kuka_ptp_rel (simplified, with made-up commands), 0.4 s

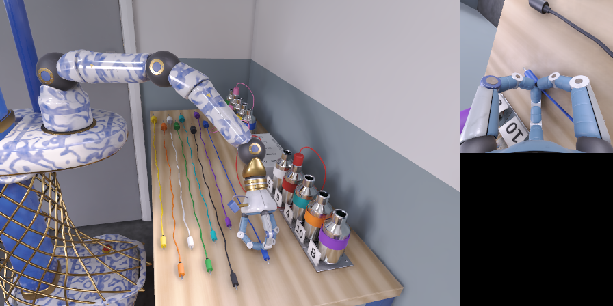R joints 25 77 -19 54 -28 35 -95, 566 -491 9, -1 -63 -78, 0 78 -63, 6, tips 0 -12 131, 10 5 132, -9 4 132. Torso joints 556. Base. Camera 320 -973 559, 25 85 -47, 97 -25 6

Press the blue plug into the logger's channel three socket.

PTP_REL {A1 -1.85, A2 -7.56, A3 0.51, A4 7.01, A5 0.39, A6 0.68, A7 0.13}
GRIP(0.0)
SET_thumb({thumb_x 0.0, thumb_y 2.8, thumb_z -0.5})
SET_index({index_x -3.4, index_y -1.7, index_z -1.6})
SET_middle({middle_x 2.9, middle_y -1.4, middle_z -1.1})
